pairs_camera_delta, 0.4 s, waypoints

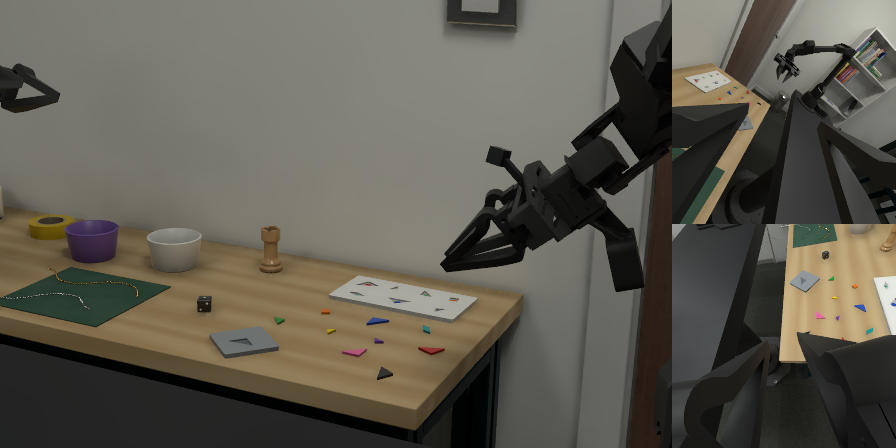R 112 32 988, -74 57 36, 23 -30 93, 27. L -325 -142 1141, 90 29 -32, -30 -11 -95, 66. Camera 456, 1 -96 -29

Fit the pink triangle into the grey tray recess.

R: position x=-20 y=+6 z=+37 rotation rx=-6.3 ry=-11.5 rz=-25.9 grip=+1 | L: position x=+0 y=+0 z=+0
